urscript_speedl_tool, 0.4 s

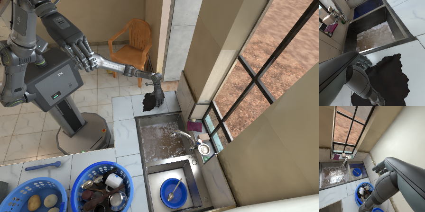R -271 444 532, 0 100 0, 84 0 -55, 114, tips 18 -13 147, 25 124 148, 5 125 149, -15 125 145, -33 123 122. L 56 1254 959, -21 96 19, -48 -27 83, 110, tips 18 8 148, 25 -120 149, 4 -120 149, -15 -121 145, -33 -118 125. Camera 2103, 7 81 58, 100 -8 0

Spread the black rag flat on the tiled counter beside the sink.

speedl(in_tool([0.000, 0.000, 0.000, 0.00, 0.00, 0.00]), a=5) # right
rq_move(0) # right
set_thumb([0.000, 0.000, 0.000]) # right
set_index([0.000, 0.000, 0.000]) # right
set_middle([0.000, 0.000, 0.000]) # right
set_ring([0.000, 0.000, 0.000]) # right
set_little([0.000, 0.000, 0.000]) # right
speedl(in_tool([-0.002, -0.002, 0.014, 0.00, 0.00, 0.00]), a=5) # left
rq_move(8) # left
set_thumb([0.000, 0.000, 0.000]) # left
set_index([0.000, 0.000, 0.000]) # left
set_middle([0.000, 0.000, 0.000]) # left
set_ring([0.000, 0.000, 0.000]) # left
set_little([0.000, 0.000, 0.000]) # left
